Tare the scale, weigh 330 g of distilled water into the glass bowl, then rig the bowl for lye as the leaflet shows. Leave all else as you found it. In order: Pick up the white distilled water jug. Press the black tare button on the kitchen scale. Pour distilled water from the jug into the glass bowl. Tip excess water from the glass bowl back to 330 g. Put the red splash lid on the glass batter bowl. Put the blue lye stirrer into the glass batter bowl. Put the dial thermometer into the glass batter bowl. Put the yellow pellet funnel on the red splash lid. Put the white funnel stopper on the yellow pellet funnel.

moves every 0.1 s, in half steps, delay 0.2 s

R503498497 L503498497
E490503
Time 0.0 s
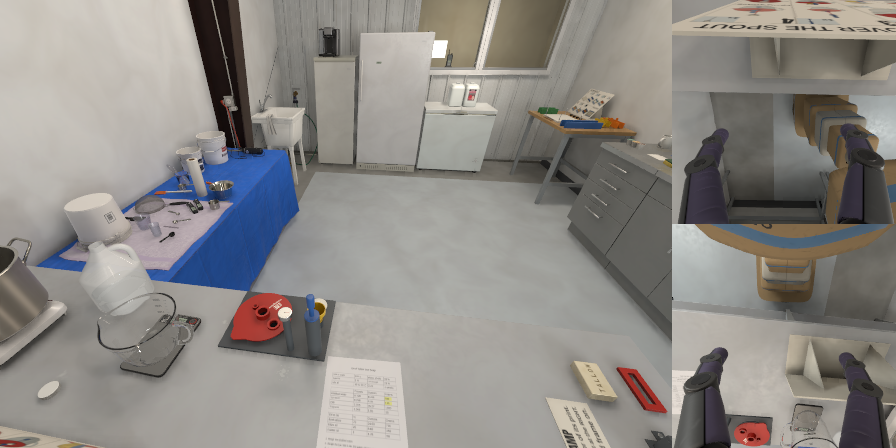C533 R381620247500600500401500510126t500426646i500574647e420561205 L295636266500600500599500490126t500575646i500426647e270564215

E465511
L501496498 E430521
E399531
E380537
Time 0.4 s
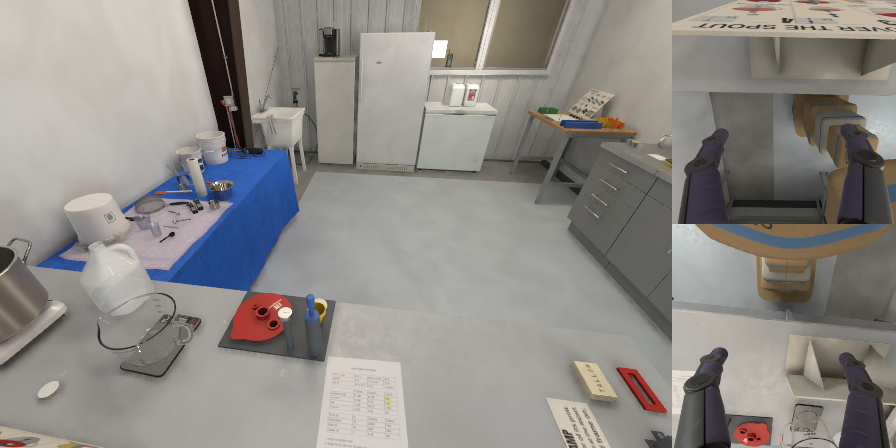C533 R381620247500600500401500510126t500426646i500574647e420561205 L295636266500600500599500490126t500575646i500426647e270564215

E380537
E400530
E434520
hold
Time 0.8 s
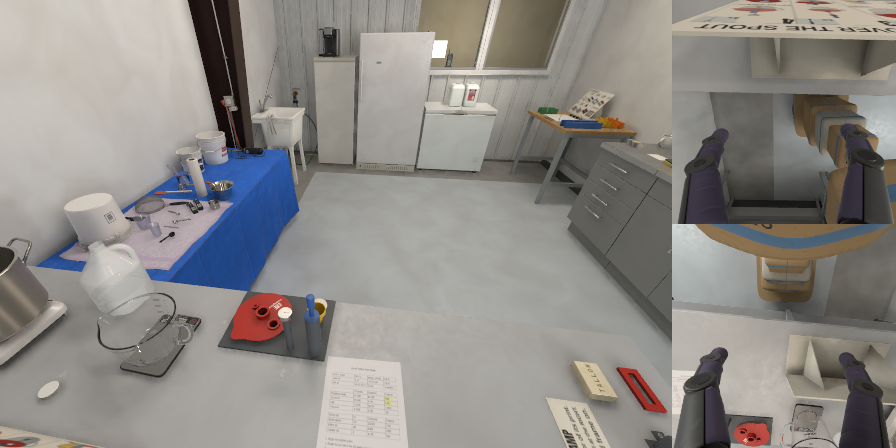C533 R381620247500600500401500510126t500426646i500574647e420561205 L295636266500600500600500490126t500575646i500426647e270564215

hold
hold
hold
hold
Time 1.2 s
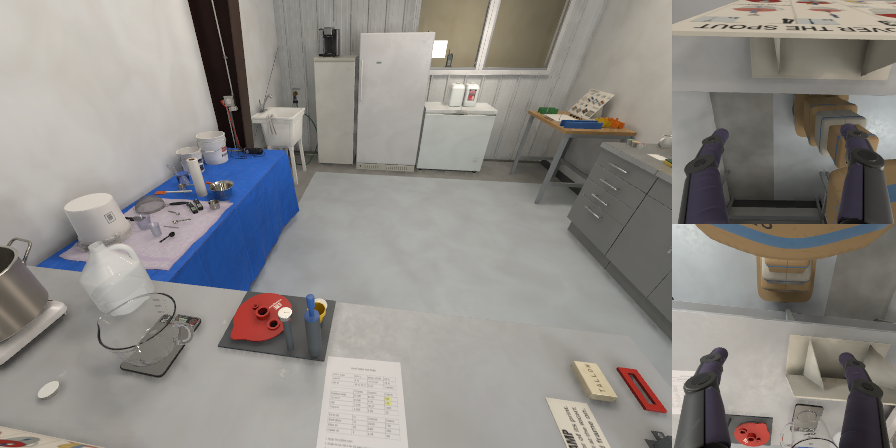C533 R381620247500600500401500510126t500426646i500574647e420561205 L295636266500600500599500490126t500575646i500426647e270564215

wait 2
R503492497e496496502 L503490497e501494502
R503480497e495484502 L503478497e501482502
R503464497e495470502 L503464497e501468502
R501454497e490462498 L503452497e503458503
R501444497e482458490 L501442497e507452501
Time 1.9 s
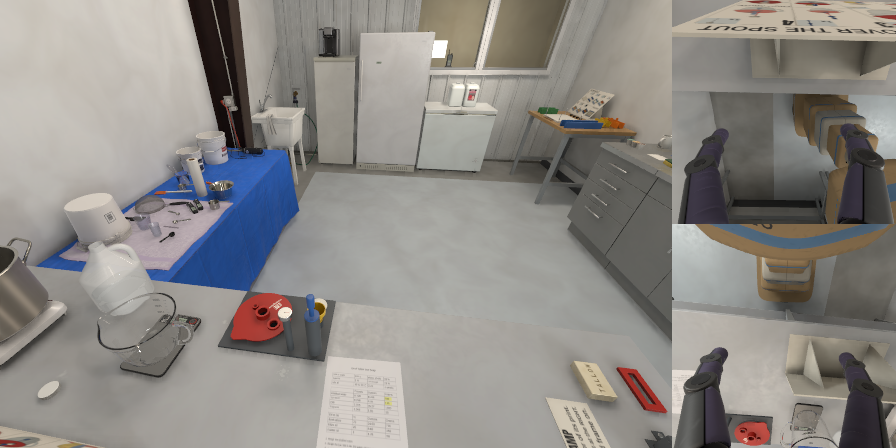C533 R381618247500600500401500510126t500426646i500574647e420559205 L295634266500600500600500490126t500575646i500426647e270562215

R503444497e485458491 L501442497e507452501
R503448497e489458496 L503448497e505454502
R503452497e494458501 L504452498e502456504
R503456497e496458502 L504454498e500458504
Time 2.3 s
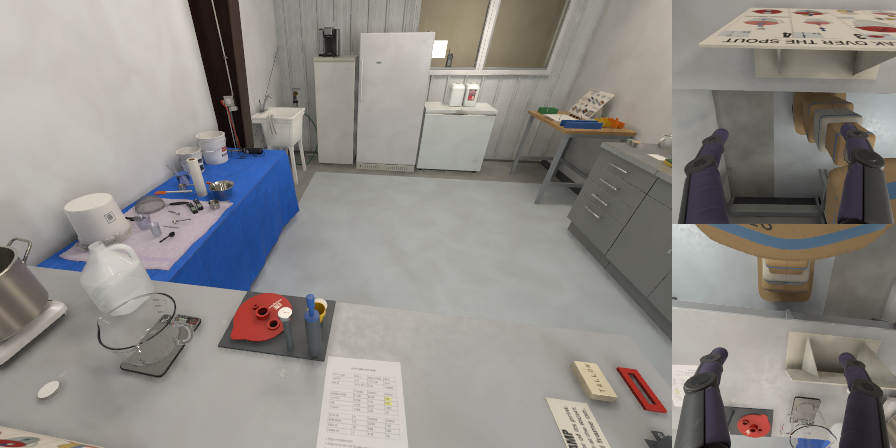C533 R381607247500600500401500510126t500426646i500574647e418550204 L295624265500600500600500490126t500575646i500426647e271553215

R503456497e496460500 L501454497e501458502
R503456497e496460500 L501456497e501460502
R501456497e495462502 L503456497e500460504
R503458497e497460503 L503456497e500460504
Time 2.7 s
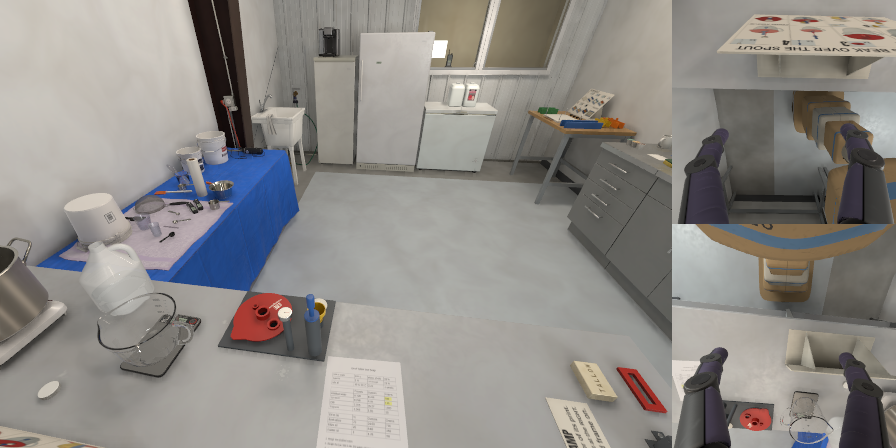C533 R381598247500600500401500510126t500426646i500574647e417541203 L295614266500600500599500490126t500575646i500426647e271544215

R503456497e497460503 L503454497e500458504
R503462497e502458510 L503460497e498460505
R503474497e507468515 L504474498e494470507
L502486499
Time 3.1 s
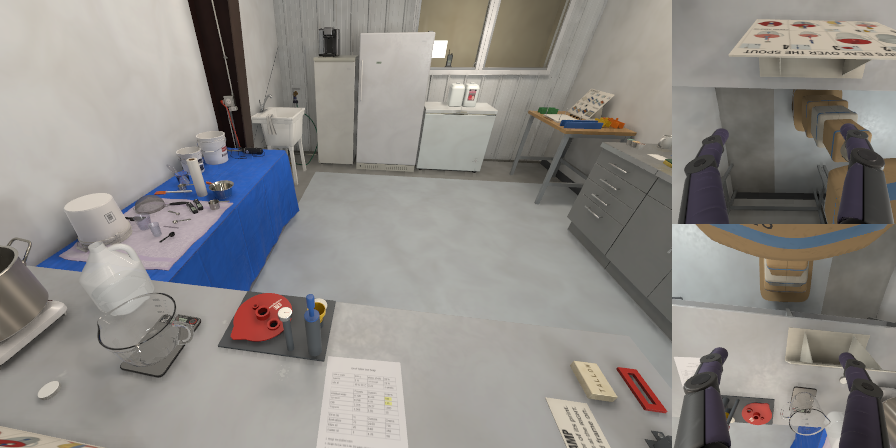C533 R381589247500600500401500510126t500426646i500574647e417532203 L295605266500600500600500490126t500575646i500426647e271535215

hold
hold
hold
R503498497
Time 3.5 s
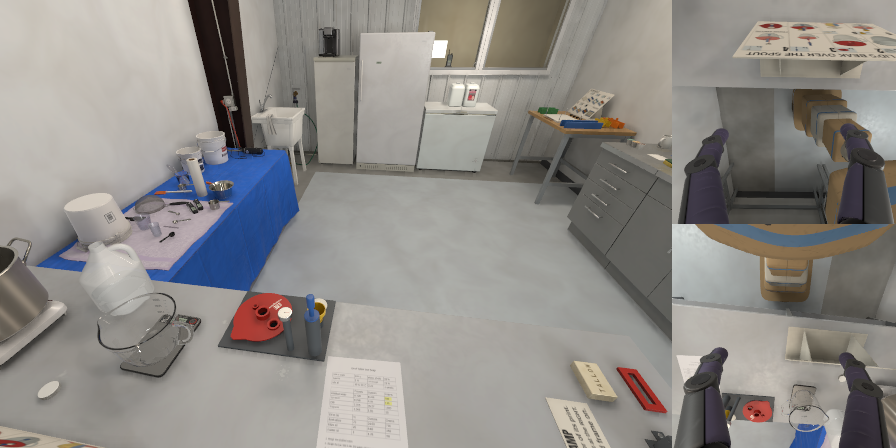C533 R381586247500600500401500510126t500426646i500574647e418528205 L295603266500600500599500490126t500575646i500426647e270531216

hold
Re505496498
Re513492494
Re516490491
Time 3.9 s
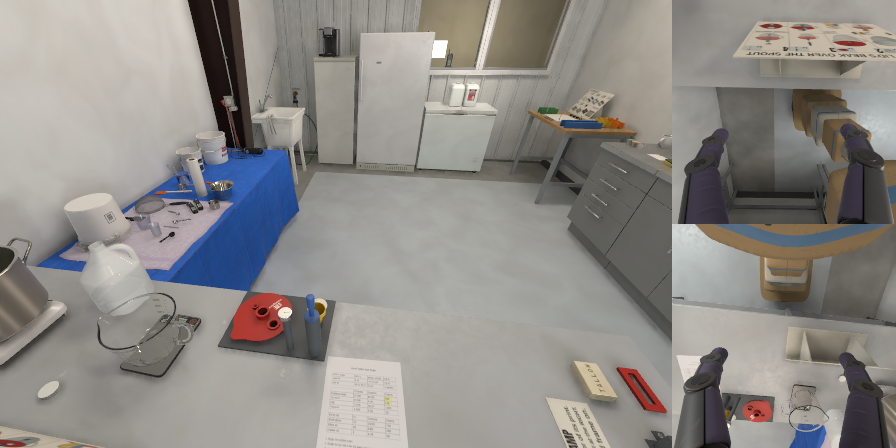C533 R381586247500600500401500510126t500426646i500574647e418528205 L295602266500600500599500490126t500575646i500426647e270531215

hold
hold
hold
hold
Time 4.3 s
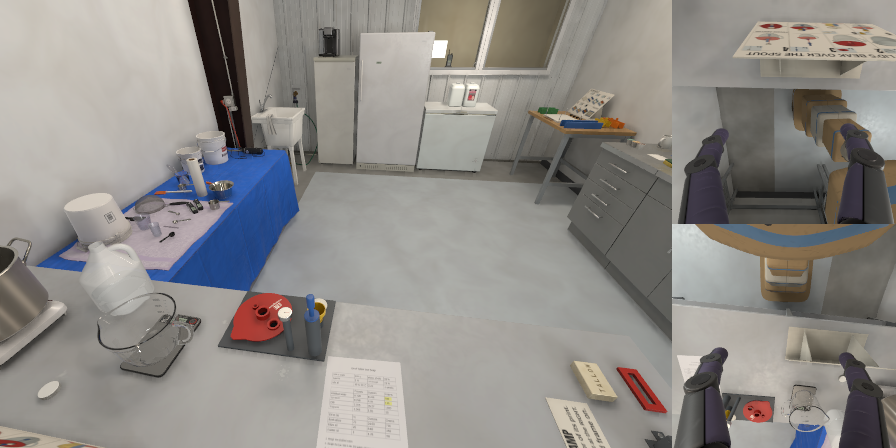C533 R381586247501600500401501510126t500426646i500574647e421526203 L295602266500600500599500490126t500575646i500426647e270531215

hold
B499498500
B498494501
B498491502
L506496495 B497488502
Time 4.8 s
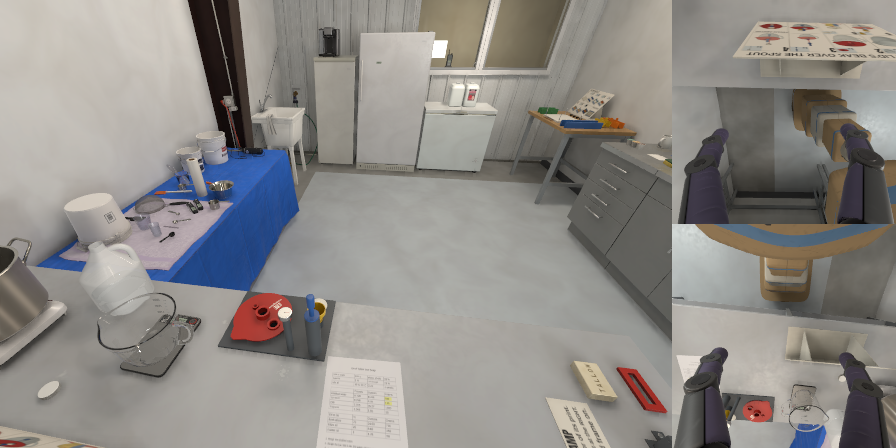C533 R381586247500600500401500510126t500426646i500574647e421526203 L295602266500600500600500490126t500575646i500426647e270531215

B496484502
B494481503
B494478503
B493475503
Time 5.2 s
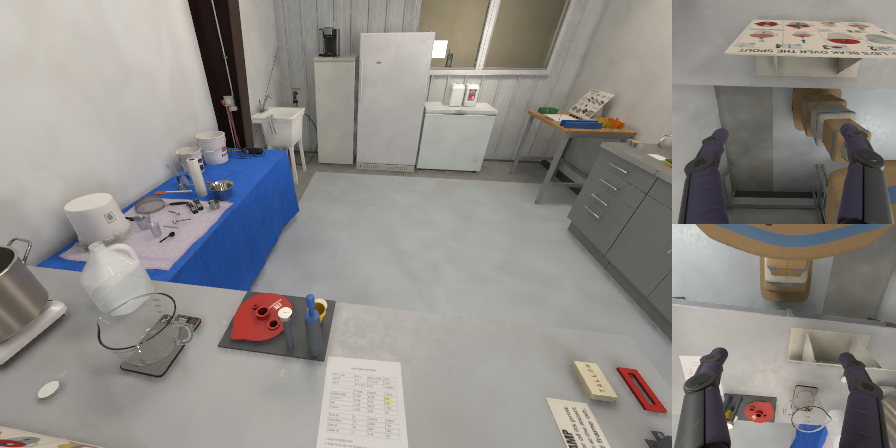C533 R385586246500600500400500510126t500426646i500574647e426526202 L299602263500600500600500491126t500575646i500426647e275531213

B492471504
B491469505
B491466505
B490463506
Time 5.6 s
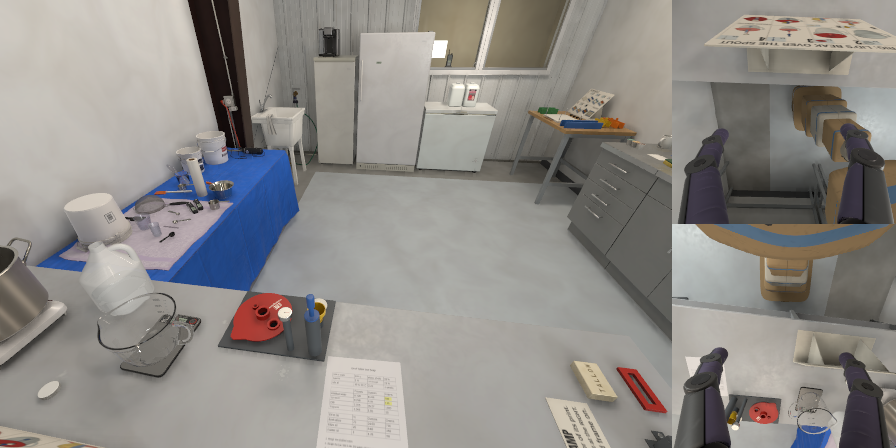C533 R394586242500600500400500509126t500426646i500574647e436526198 L308602259500600500600500492126t500575646i500426647e284531208

B489460506
B488456506
B487454507
B487452507
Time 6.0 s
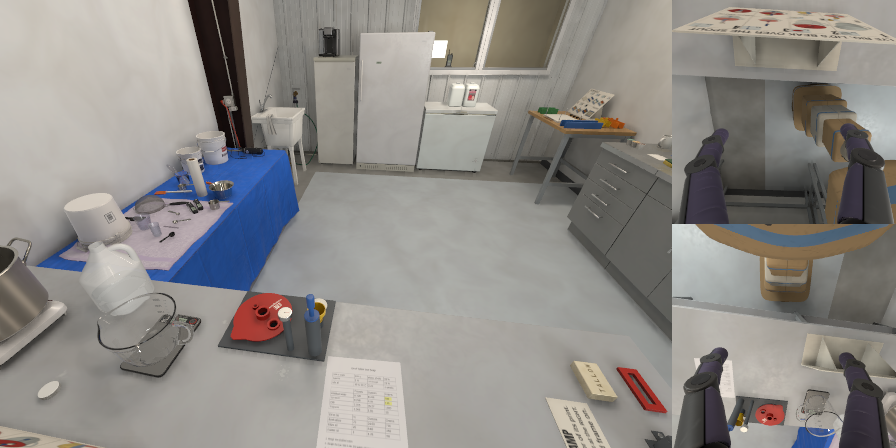C533 R408586237500600500400500507126t500426646i500574647e450526194 L321603252500600500600500493126t500575646i500426647e298531201

B486450507
B486448508
B485444509
B484442509
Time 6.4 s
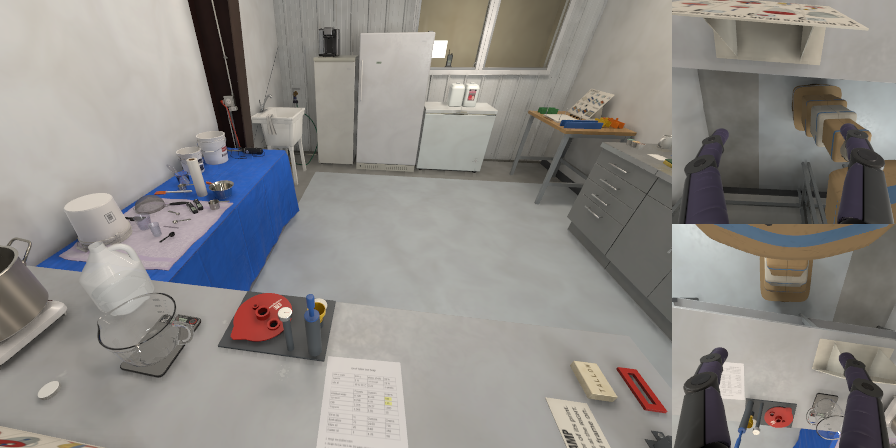C533 R426586230500600500400500505126t500426646i500574647e469526188 L339602244500600500600500495126t500575646i500426647e317531192

B484441508
B484440508
B483437509
B482435510
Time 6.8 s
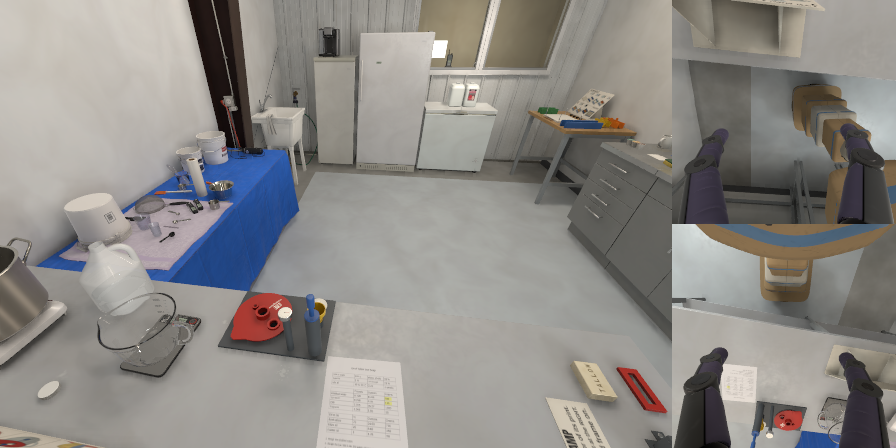C533 R448586222500600500400500502126t500426646i500574647e491526182 L361602234500600500600500498126t500575646i500426647e339531182

B482433510
B481432510
B482433510
B481430511
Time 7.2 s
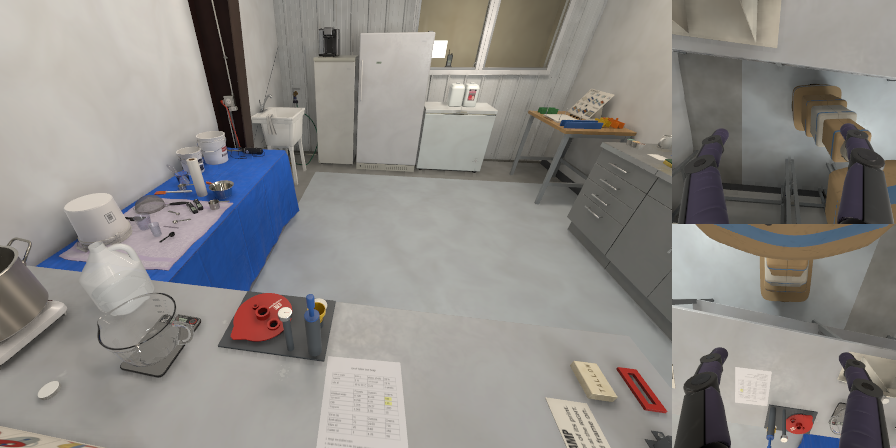C533 R472586215501600500400501500126t500426646i500574647e517526175 L384603224500600500600500500126t500575646i500426647e365531172

B481429511
B481429510
B481430510
B480428511
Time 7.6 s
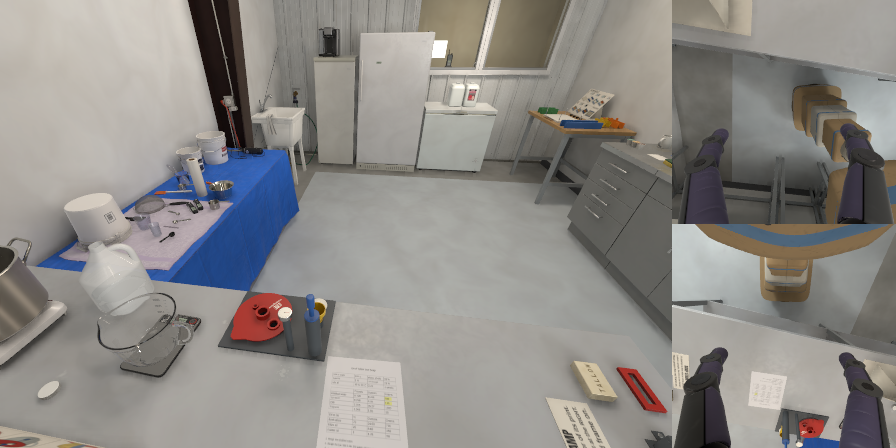C533 R498586207501600500400501497126t500426646i500574647e544526169 L410603214500600500600500503126t500575646i500426647e393531161

B480428511
B480427511
B481428510
B481428510
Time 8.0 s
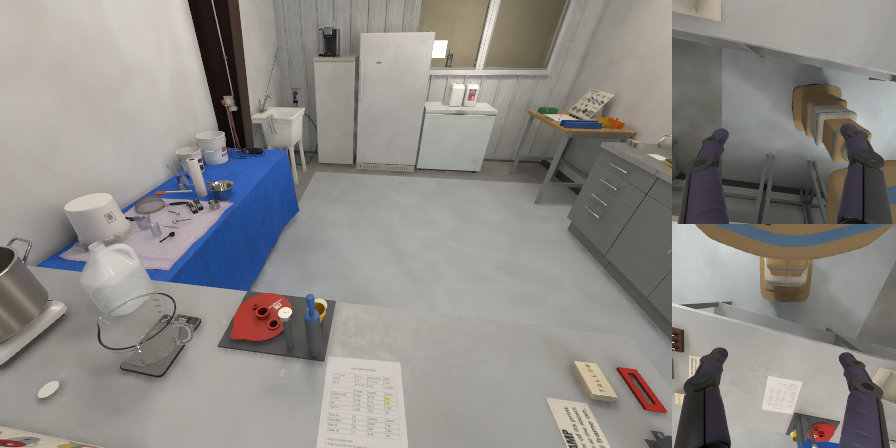C533 R526586200500600500400500494126t500426646i500574647e573526163 L438603204500600500600500506126t500575646i500426647e422531151

B481429510
B480428511
B481429511
B481431510
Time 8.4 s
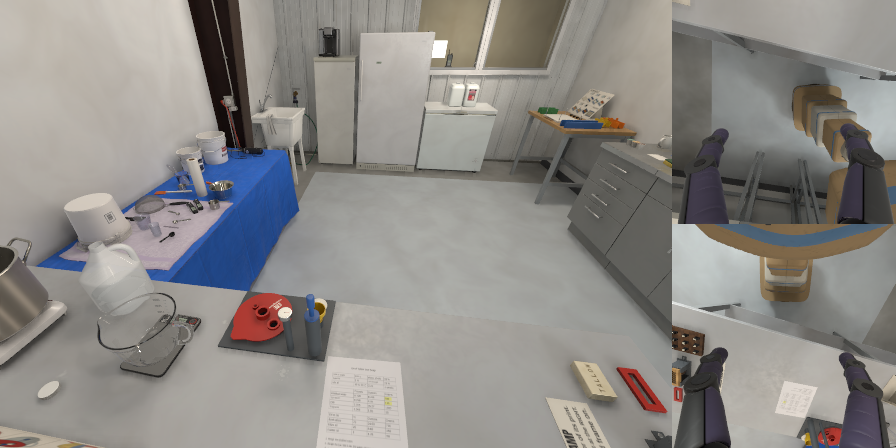C533 R554586194500600500400500491126t500426646i500574647e602526159 L466602196500600500600500509126t500575646i500426647e451531142

B481432510
B482432510
B483434510
B482435510
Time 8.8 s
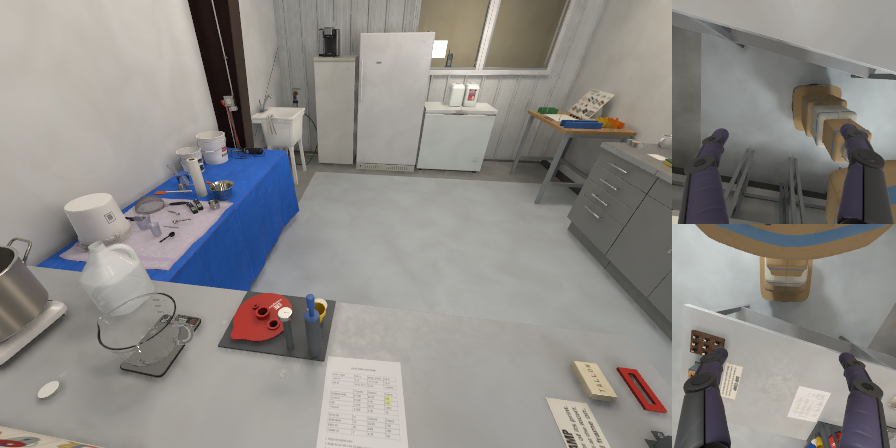C533 R582586189500600500401500488126t500426646i500574647e631526155 L494602188500600500599500512126t500575646i500426647e481531133

B482437509
B483438509
B484441509
B485443509
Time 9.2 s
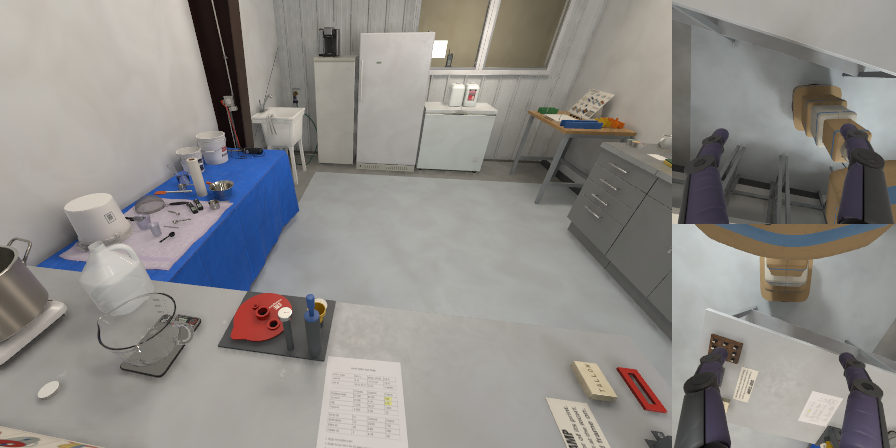C533 R607586185500600500401500485126t500426646i500574647e657526152 L520603181500600500599500515126t500575646i500426647e508531126

B485444508
B485447507
B486449507
B486450508
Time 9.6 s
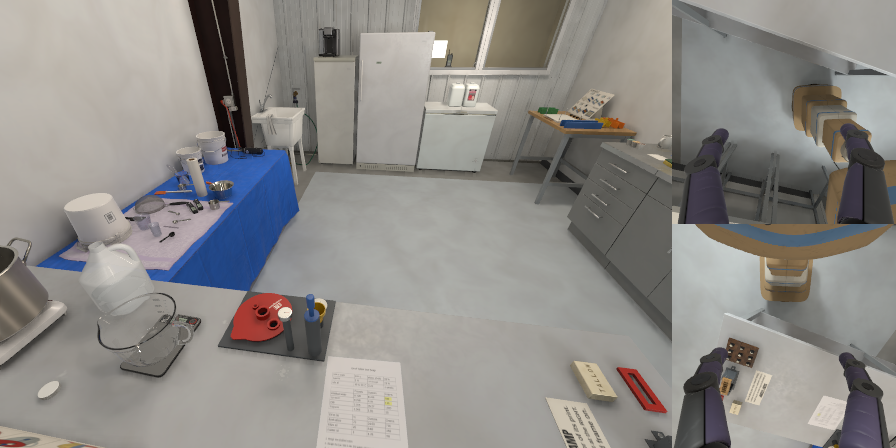C533 R630586182500600500402500482126t500426646i500574647e681526151 L543602176500600500598500518126t500575646i500426647e532531121

B487453507
B488456507
B489459506
B489461506
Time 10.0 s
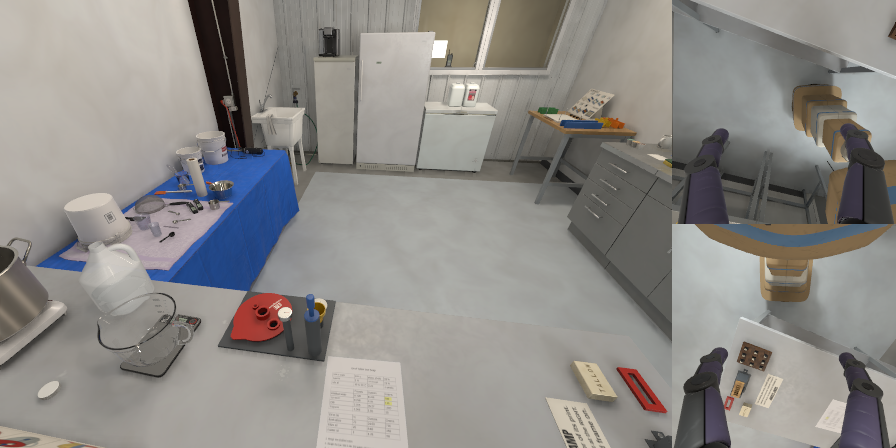C533 R650586180500600500402500480126t500426646i500574647e702526149 L563602172500600500598500520126t500575646i500426647e553531117

B490464505
B491468505
B492471504
B493473504
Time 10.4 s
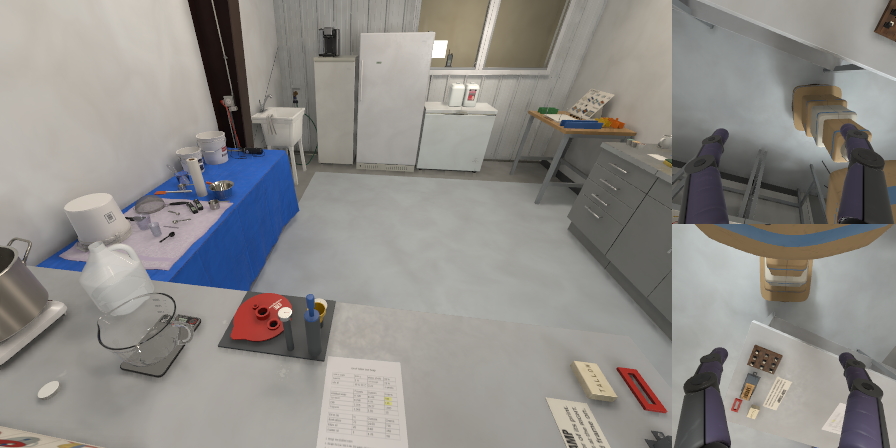C533 R666586178500600500402500479126t500426646i500574647e717526149 L578602169500600500598500521126t500575646i500426647e570531114

B494477503
B494480503
B495483503
B496486502
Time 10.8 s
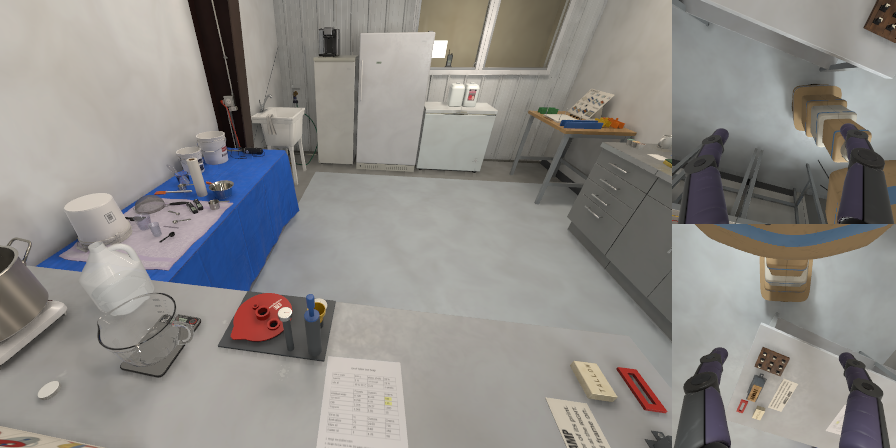C533 R676586178500600500403500478126t500426646i500574647e728526149 L589602168500600500597500522126t500575646i500426647e582531112

B497490501
B498493501
hold
B500497502
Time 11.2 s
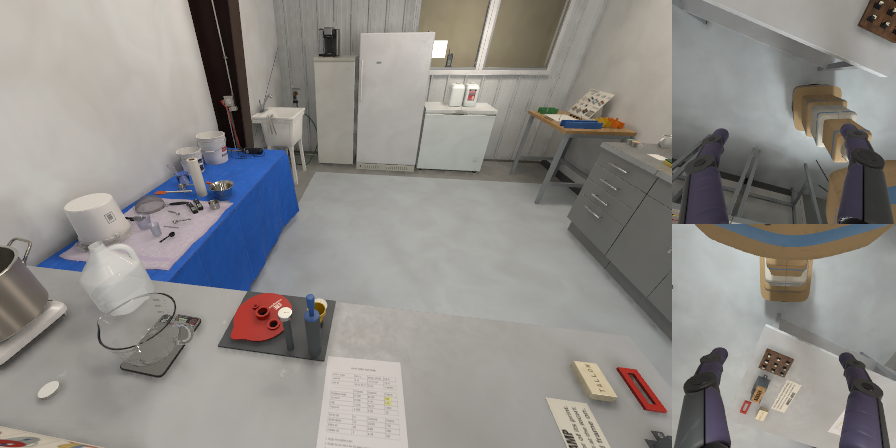C533 R682586177500600500403500477126t500426646i500574647e734526149 L595602167500600500597500523126t500575646i500426647e588531111

B501495504
B501490508
B502484513
B502478517
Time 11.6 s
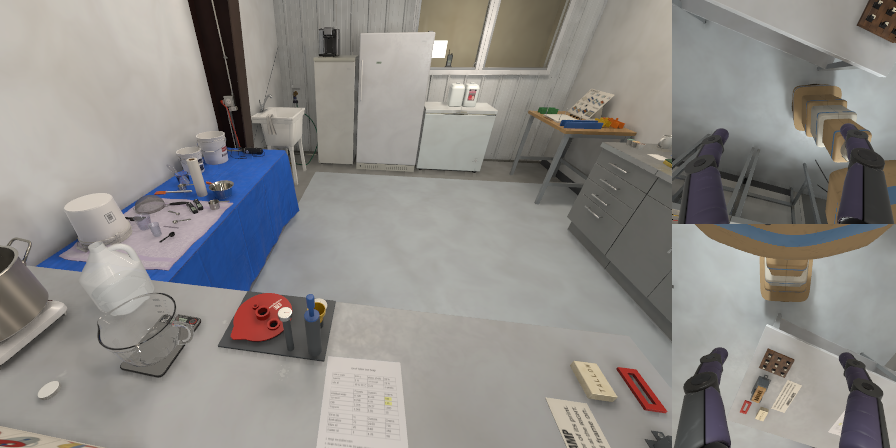C533 R683586177501600500403501476126t500426646i500574647e736526149 L596603166500600500597500524126t500575646i500426647e589531111

B503472521
B504467525
B505462529
B505456533
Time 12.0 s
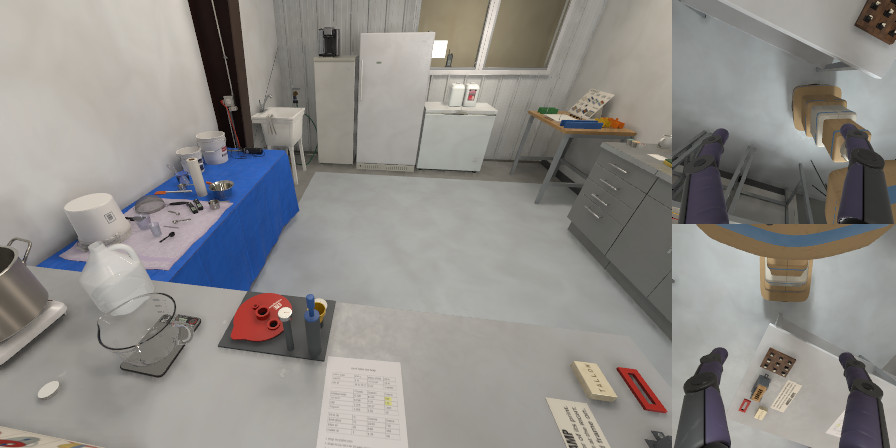C533 R689586180500600500404500472126t500426646i500574647e743526154 L602602164500600500596500528126t500575646i500426647e598531108

B505452536
B506448540
B508443544
B508438547
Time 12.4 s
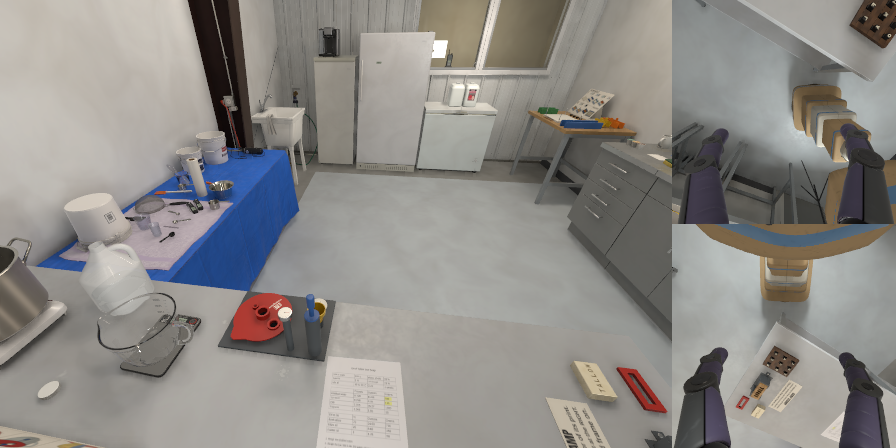C533 R698586185501600500407500463126t500426646i500574647e755526164 L614602162500600500593500537126t500575646i500426647e614531106

B508436549
B509434551
B510429554
B510429554
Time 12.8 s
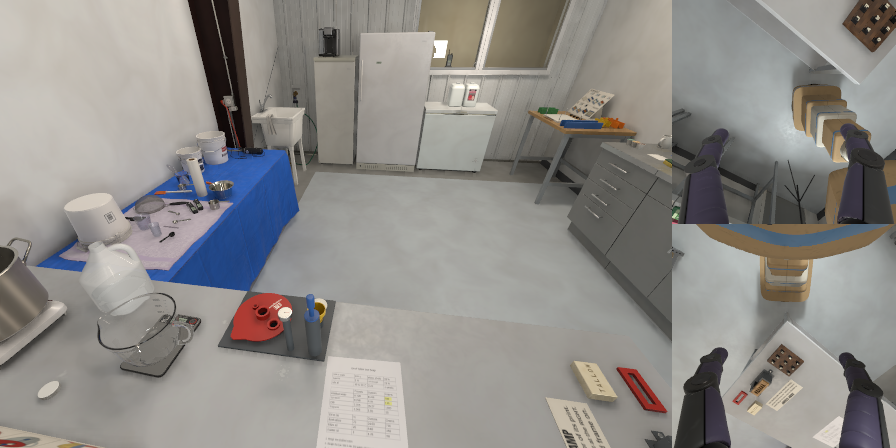C533 R712586193500600500413500452126t500426646i500574647e770526180 L631602159500600500587500549126t500575646i500426647e639531104

B511425557
B511425558
B511423559
B511422559
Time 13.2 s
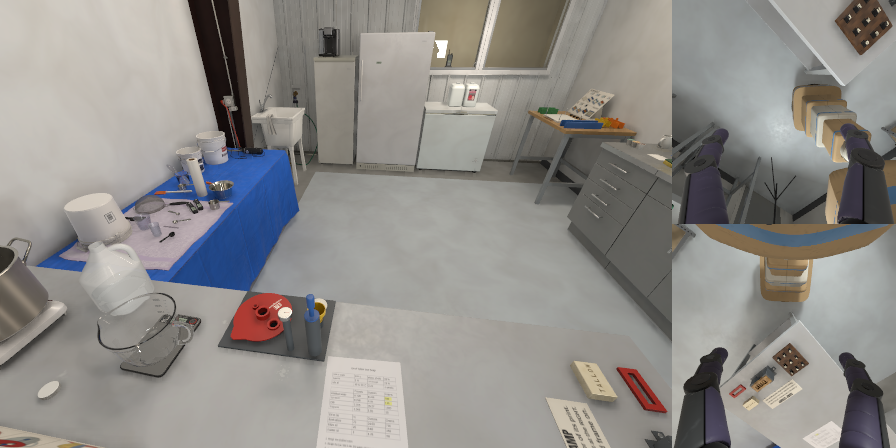C533 R725586206500600500421500438126t500426646i500574647e785526202 L651602159500600500579500562126t500575646i500426647e667531106

B511423559
B511423559
B511423559
B510424557
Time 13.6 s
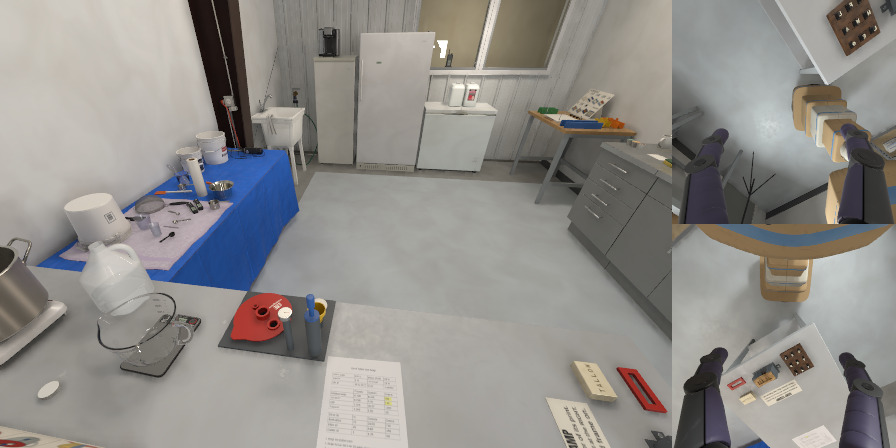C533 R738586222500600500433500426126t500426646i500574647e797526228 L672602163500600500567500574126t500575646i500426647e698531114

B510424558
B510427556
B510430554
B510432552
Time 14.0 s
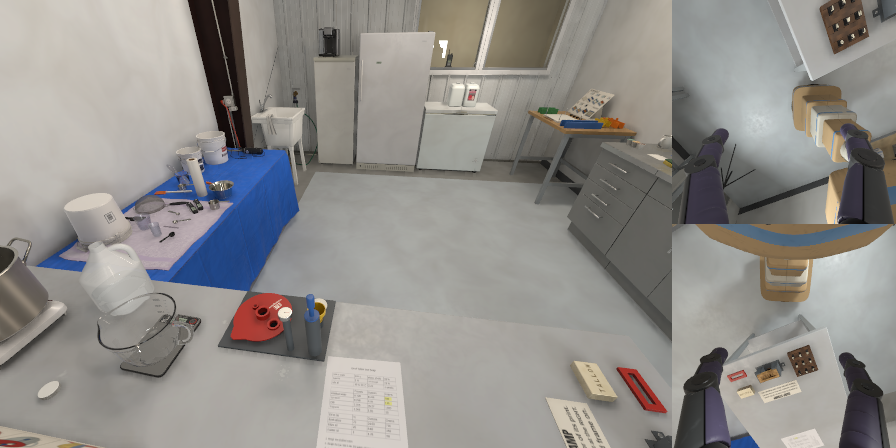C533 R748586239501600500446501416126t500426646i500574647e805526255 L693602171500600500554500584126t500575646i500426647e726531126

B509435549
B508439546
B508441545
B507447541
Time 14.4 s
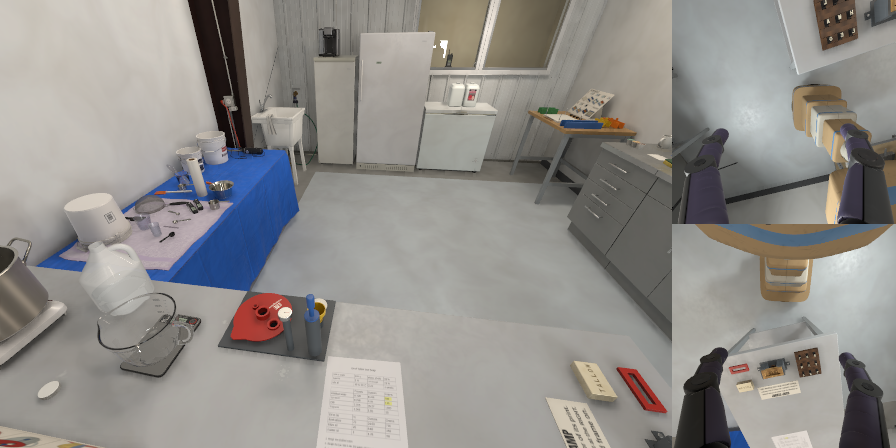C533 R753586256500600500460500409126t500426646i500574647e808526280 L709602180500600500540500591126t500575646i500426647e749531141

B506450538
B505456534
B505459531
B504464527
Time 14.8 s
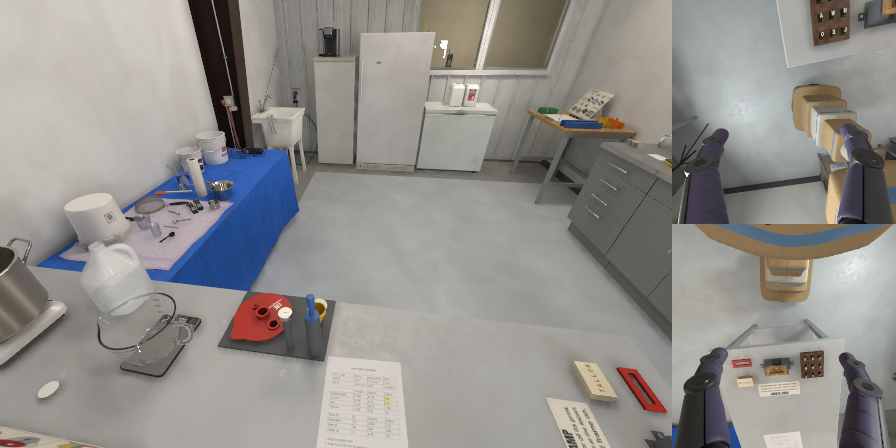C533 R757586271500600500471500404126t500426646i500574647e808526301 L722602190500600500529500596126t500575646i500426647e766531155

B503471522
B503476519
B502481515
B501487510
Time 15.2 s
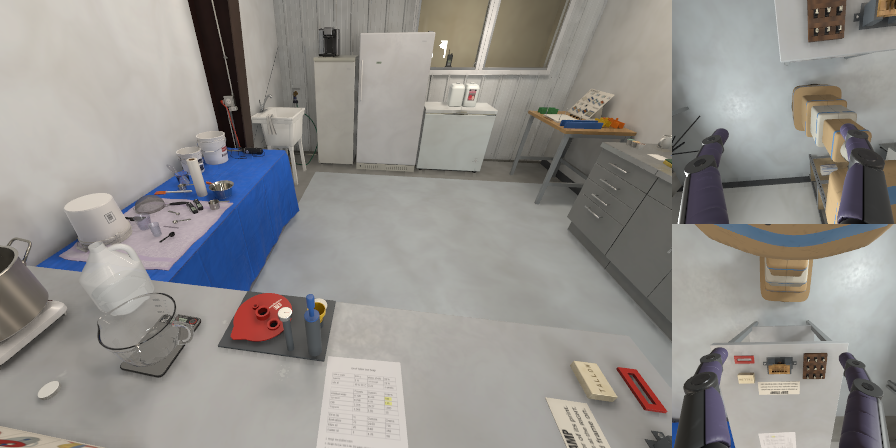C533 R758586280500600500479500402126t500426646i500574647e806526314 L730602197500600500521500598126t500575646i500426647e777531166

B501492505
B501496502
B500495502
B501491503
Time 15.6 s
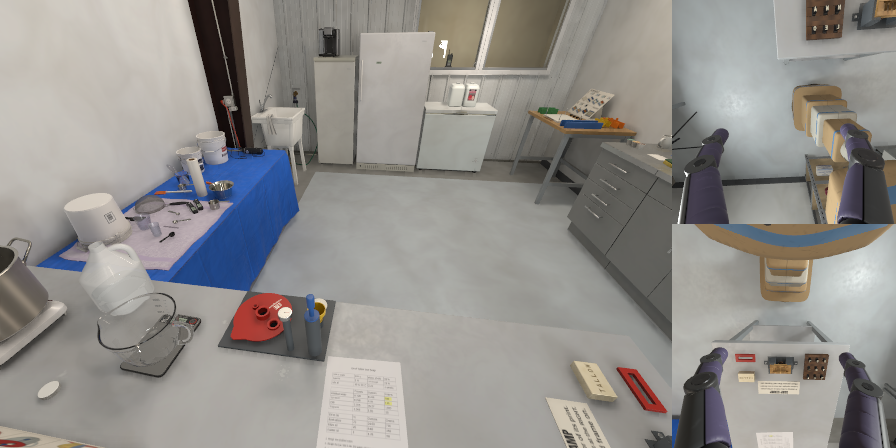C533 R758586284500600500482500402126t500426646i500574647e805526320 L733602200500600500518500598126t500575646i500426647e781531170

B502485505
B502478506
B503472508
B504466510
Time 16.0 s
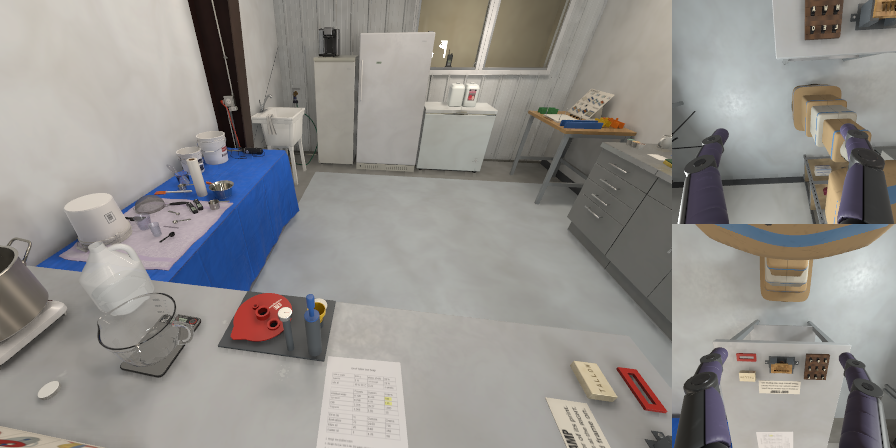C533 R758586286500600501483501402126t500426646i500574647e805526324 L733603202500600500517500599126t500575646i500426647e782531174

B505461512
B505457513
B506451515
B506446516
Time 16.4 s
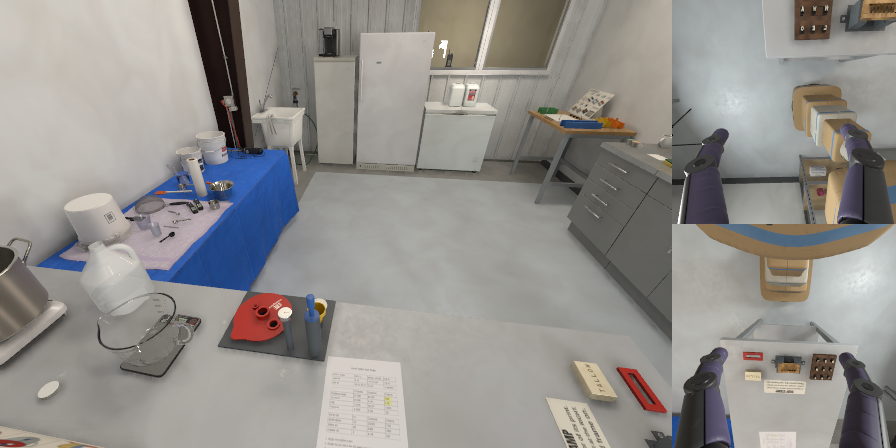C533 R758586298500600500485500401126t500426646i500574647e804526337 L736602213500600500515500599126t500575646i500426647e785531186

B507442517
B508438518
B508435519
B508432520
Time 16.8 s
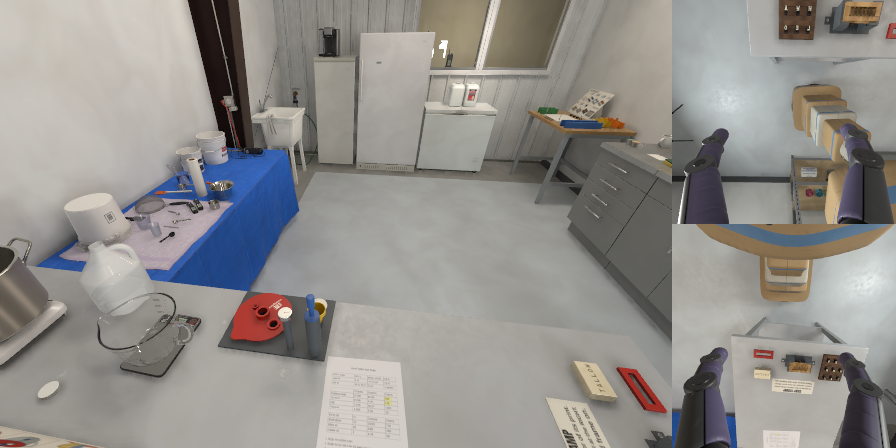C533 R758586317500600500490500401126t500426646i500574647e802526358 L740602231500600500510500599126t500575646i500426647e790531206

B509430521
B509427522
B509425522
B510423523
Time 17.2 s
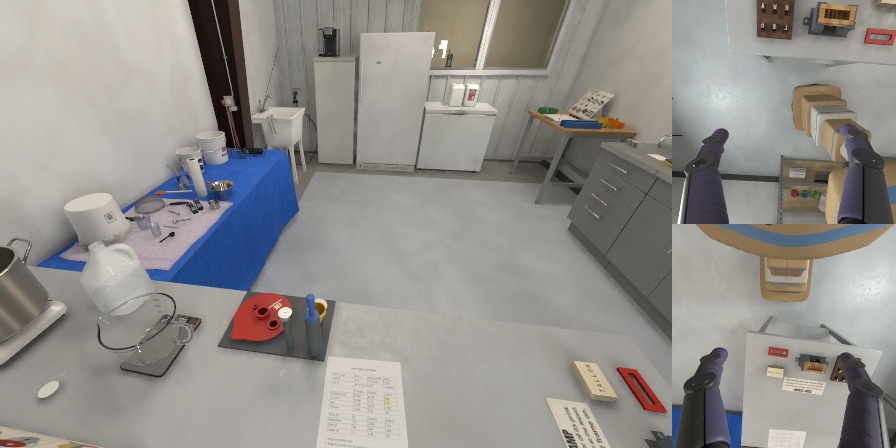C533 R757586341500600500496500400126t500426646i500574647e799526384 L744602254500600500504500600126t500575646i500426647e795531232

B510424523
B510421524
B510423523
B510422523
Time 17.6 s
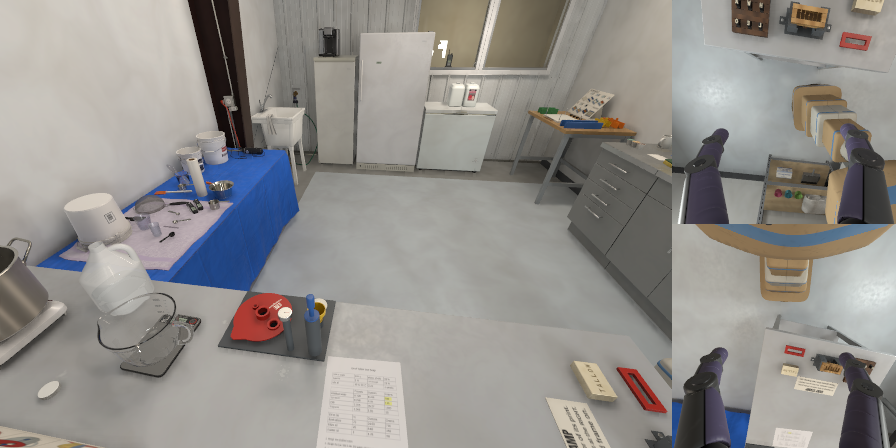C533 R754586368500600500502500400126t500426646i500574647e793526413 L746602280500600500498500600126t500575646i500426647e799531262

B509424522
B509425522
B509428522
B509429522
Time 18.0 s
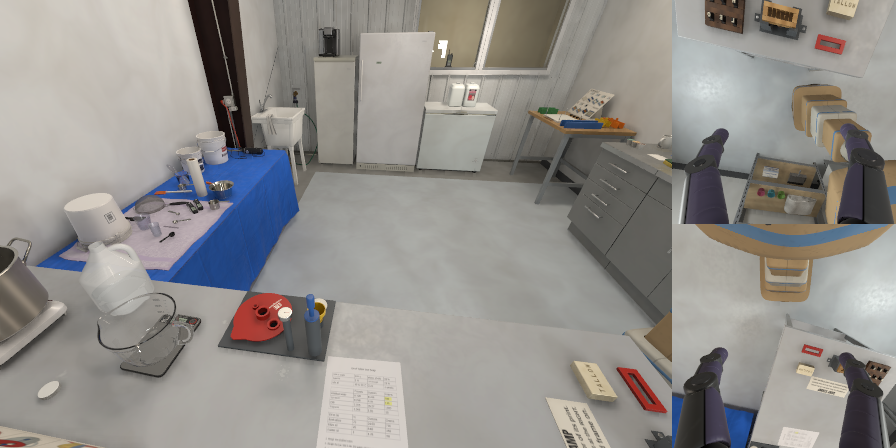C533 R749586395500600500509500400126t500426646i500574647e785526443 L747602307500600500491500600126t500575646i500426647e801531292

B509431521
B508436519
B507439518
B507444516
